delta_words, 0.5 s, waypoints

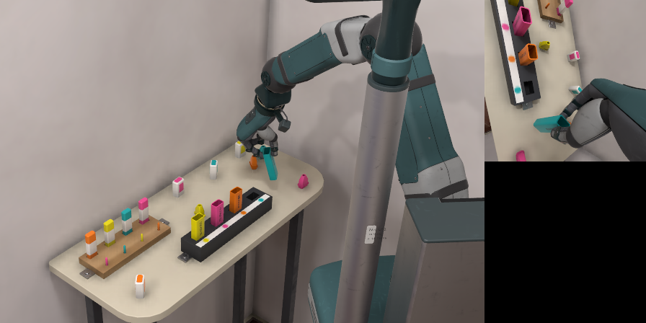R 87 967 1471, 43 87 23, -90 38 22, 6, tips 15 32 124, 16 61 126, 7 44 68. Base. Camera 1083, 2 56 83, 100 -3 0

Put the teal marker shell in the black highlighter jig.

R left 27 up 10 near 54 tipnear 3 cw 27 tipleft 15 close 6t500505499i501495499m500500500 B500500500
